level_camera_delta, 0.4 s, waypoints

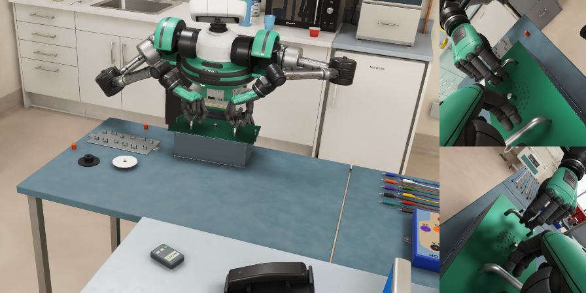R -43 778 1759, 15 97 -19, 95 -20 -23, 26, tips 15 26 124, 23 66 126, 6 66 125, -10 40 65, -21 39 59. L 111 761 1720, -8 99 -14, 97 5 -24, 23, tips 15 -28 125, 24 -66 125, 6 -66 126, -10 -41 65, -21 -40 59. Base. Camera 1750, 3 45 89, 100 -6 0

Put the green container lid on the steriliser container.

R499503500500500500509t502491502i500500500m501500501r500500500l500500500 L516478483503478501499t500500500i500500501m500500500r500501501l500501501 B500500500
